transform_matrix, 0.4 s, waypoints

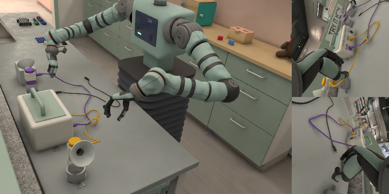R 491 -225 59, 34 -3 -94, 11 99 0, 15, tips 14 20 90, 14 58 91, 5 36 62. L 433 344 152, 33 8 -94, -67 72 -17, 26, tips 12 -20 105, 18 -59 105, 4 -59 105. Base. Camera 837 1027 708, -53 -68 -51, -82 56 11
right matrix: -0.934 0.109 0.340 0.491 0.103 0.994 -0.034 -0.225 -0.342 0.003 -0.940 0.059; gripper: 0.015; thumb: 0.014 0.020 0.090; index: 0.014 0.058 0.091; middle: 0.005 0.036 0.062
left matrix: -0.665 -0.672 0.326 0.433 -0.688 0.721 0.084 0.344 -0.291 -0.168 -0.942 0.152; gripper: 0.026; thumb: 0.012 -0.020 0.105; index: 0.018 -0.059 0.105; middle: 0.004 -0.059 0.105
base: 0.000 0.000 0.000

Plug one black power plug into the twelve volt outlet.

right matrix: -0.934 0.109 0.341 0.490 0.103 0.994 -0.035 -0.216 -0.343 0.002 -0.939 0.043; gripper: 0.016; thumb: 0.013 0.020 0.090; index: 0.014 0.059 0.091; middle: 0.005 0.036 0.063
left matrix: -0.666 -0.671 0.327 0.433 -0.686 0.723 0.085 0.345 -0.293 -0.168 -0.941 0.152
